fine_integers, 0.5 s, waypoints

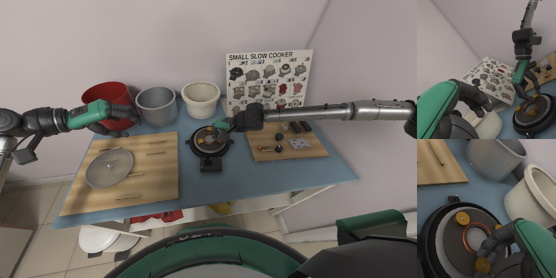R 449 -121 50, -1 0 -100, 86 51 0, 16, tips 15 32 124, 24 64 126, 6 64 125, -10 42 57, -22 42 51. L 426 175 197, 20 -55 -81, -27 77 -58, 46, tips 15 -16 125, 24 -77 125, 6 -77 125, -10 -40 66, -21 -39 60. Base. Head -9 48. Camera 103 -12 513, 61 -10 -79, -16 -99 1
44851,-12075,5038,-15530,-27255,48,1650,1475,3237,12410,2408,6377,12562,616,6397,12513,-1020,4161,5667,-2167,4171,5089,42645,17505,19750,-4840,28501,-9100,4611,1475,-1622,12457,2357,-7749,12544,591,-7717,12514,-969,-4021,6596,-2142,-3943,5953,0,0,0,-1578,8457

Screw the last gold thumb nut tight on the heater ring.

44851,-12075,5038,-27039,-15997,79,203,1746,4624,12009,2211,5338,12248,583,5504,12231,-951,4113,5727,-2099,4091,5136,42609,17548,19753,-4842,28500,-9101,4608,1455,-1503,12456,2358,-7669,12542,588,-7637,12510,-973,-4017,6573,-2124,-3945,5963,67,1,-2,-1574,8457
